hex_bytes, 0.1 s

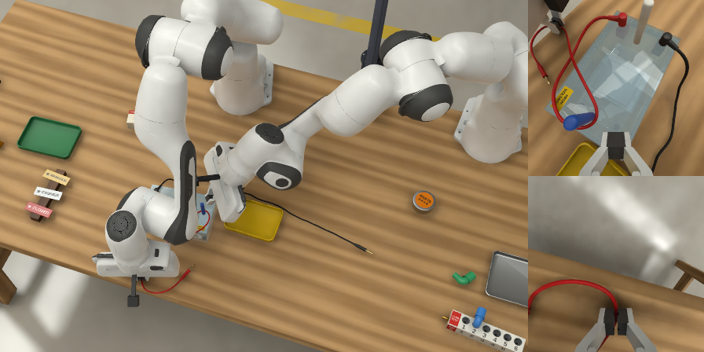R -343 1735 755, 0 100 0, -100 0 2, 3. L -171 1672 945, -57 81 -17, -29 0 96, 0. Camera 2553, -2 86 52, 100 2 0

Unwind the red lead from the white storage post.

800800800800800800CFA800800800800800800FFF
